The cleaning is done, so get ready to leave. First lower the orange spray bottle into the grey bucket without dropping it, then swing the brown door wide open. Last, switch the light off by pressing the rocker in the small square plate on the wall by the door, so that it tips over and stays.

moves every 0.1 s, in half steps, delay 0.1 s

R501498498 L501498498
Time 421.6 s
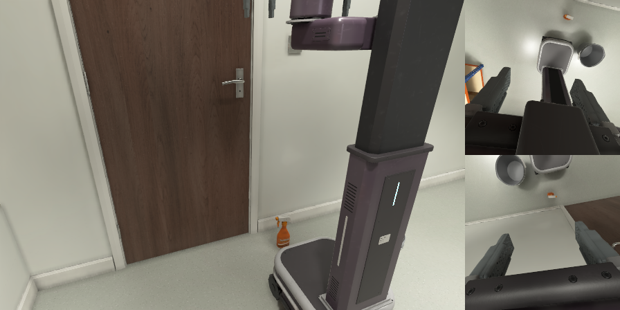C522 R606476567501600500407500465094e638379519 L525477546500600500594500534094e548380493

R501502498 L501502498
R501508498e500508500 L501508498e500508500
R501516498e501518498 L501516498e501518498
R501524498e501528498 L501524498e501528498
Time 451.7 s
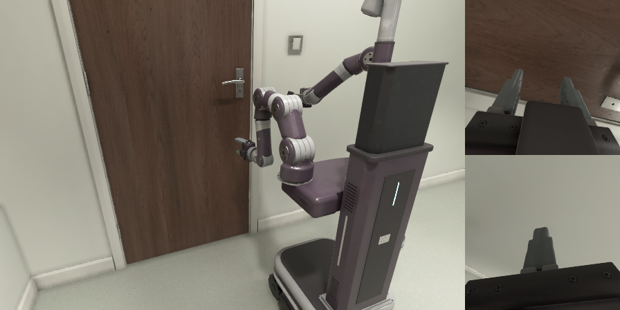C522 R588569613498526597500403526000e632511520 L504620582449502586491401496059e533549534

R501454498e497454501 L500454500e502456501
R501452498e499454502 L501454498e501456503
R501452498e499454502 L501452498e502454501
R501452498e499454502 L501452498e502452501
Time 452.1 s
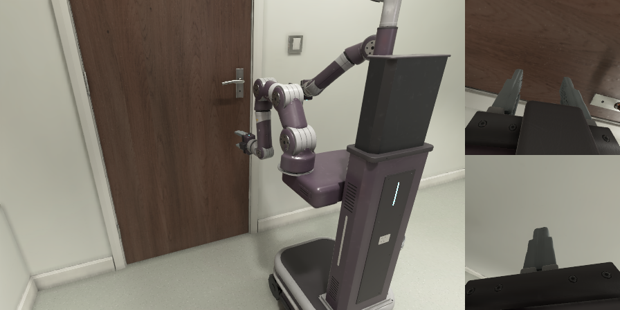C522 R588559613498526597499403526000e632501520 L504611582449502586491401496059e533540534

R503452499e500454500 L501452498e502452501
R503450499e500454500 L501450498e502452501
R501450498e500454500 L501450498e502450501
R501452498e497454501 L501452498e502454501
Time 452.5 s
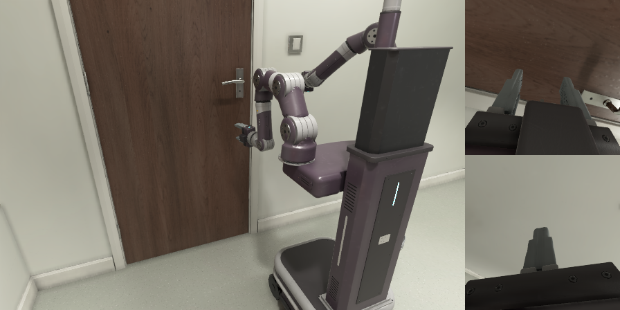C522 R588548613498526597499403526000e632491520 L504599582449502586491401496059e533530534

R501452498e499454502 L500452500e502454501
R501454498e497456501 L502454501e501456503
R501454498e500456500 L503452499e502454501
R502454496e500456500 L501454498e502454501
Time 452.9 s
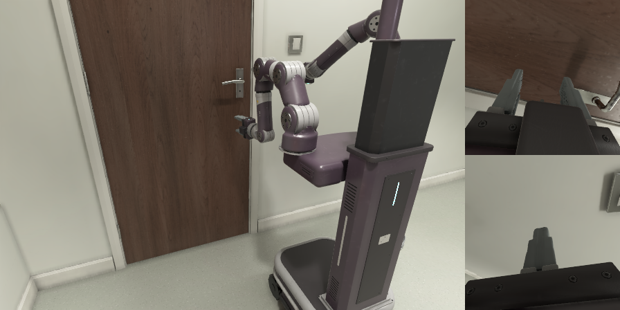C522 R588540613498526597499403526000e632482520 L504591582449502586490401496059e533520534

R502452496e500456500 L501452498e501454498
R501454498e499456502 L501454498e500456500
R503454499e499456502 L501454498e502454501
R503456499e499456502 L501456498e501456503
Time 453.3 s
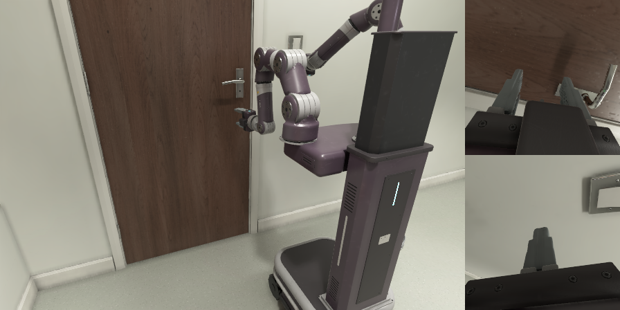C522 R588530613498526597499403526000e632473520 L504582582449502586491401496059e533511534

R501454498e499456502 L501454498e502456501
R501452498e499456502 L501452498e500454500
R501452498e500456500 L501452498e500454500
R501454498e500456500 L501454498e502456501
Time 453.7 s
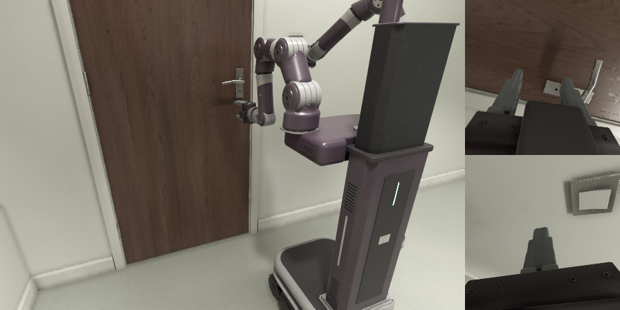C522 R588521613498526597499403526000e632463520 L504572582449502586491401496059e533502534

R501456498e499456502 L501456498e502456501
R502454496e499456502 L501454498e502454501
R502452496e500456500 L501452498e502454501
R503454499e500456500 L501452498e502454501
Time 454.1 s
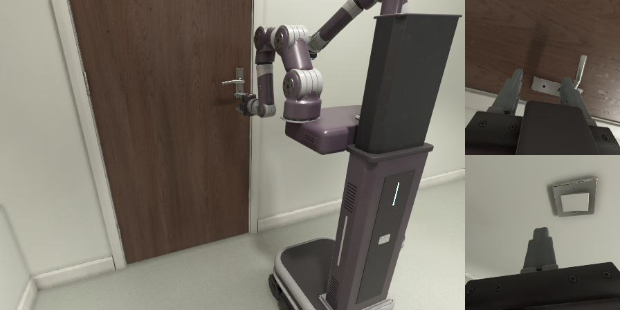C522 R588511613498526597499403526000e632454520 L504563582449502586490401496059e533492534

R503456499e497458501 L501456498e501458503
R501456498e497458501 L501456498e501458503
R501454498e499458502 L501456498e502456501
R501456498e499458502 L501456498e502456501
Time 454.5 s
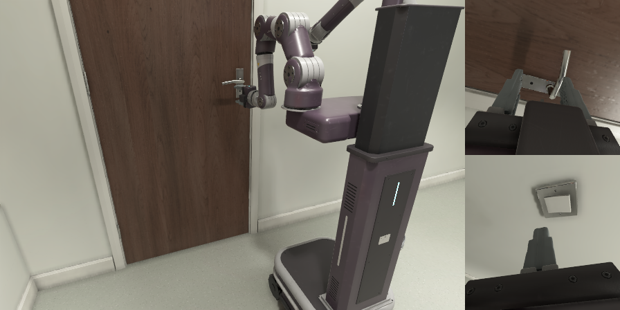C522 R588502613498526597499403526000e632445520 L504554582449502586491401496059e533483534

R502458496e497458501 L501458498e502460501
R502462496e495460504 L501462498e501464503
R501468498e493462505 L501468498e499470506
R503476499e495472504 L501476498e500476504
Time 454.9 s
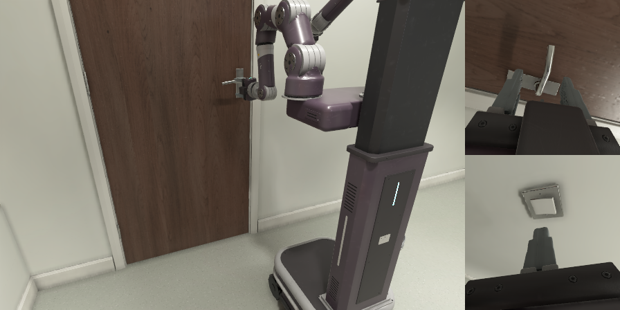C522 R588494613498526597499403526000e631436521 L504546582449502586491401496059e532476534

R503482499e499482502 L501482498e501482503
R502488496 L501488498
hold
hold
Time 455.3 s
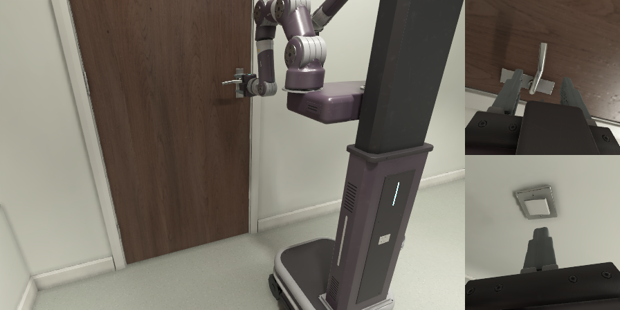C522 R588492613498526597499403526000e631434521 L504543582449502586491401496059e532474535

hold
L492498516
L480498535500498500494
L464500556
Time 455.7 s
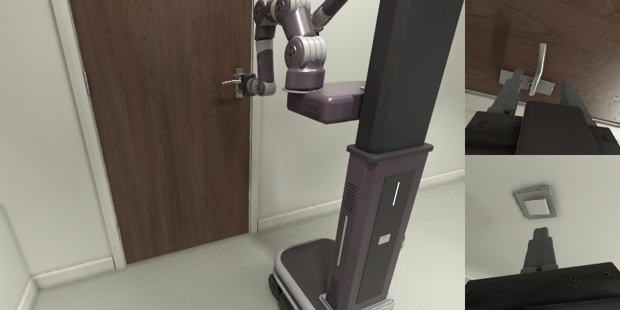C522 R588491613498526597499403526000e631434521 L501543587448501586491401496053e532474535

L456502567498500499497
L460500565
R501498498 L468498553
L477498540
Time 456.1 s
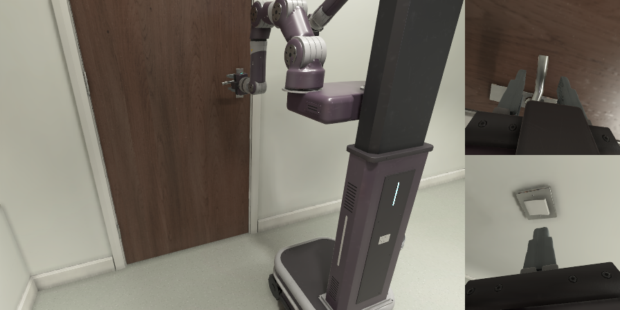C522 R588491613498526597499403526000e631434521 L493544599449502586490401496050e528475537

L483498529
L492496516
hold
hold
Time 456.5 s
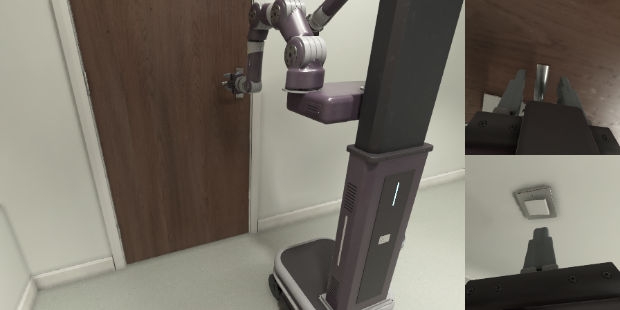C522 R588491613498526597499403526000e631434521 L491544603449502586490401497050e528476537

L501498498500500500460
L501498498500500500460
L501498498500500500461
hold
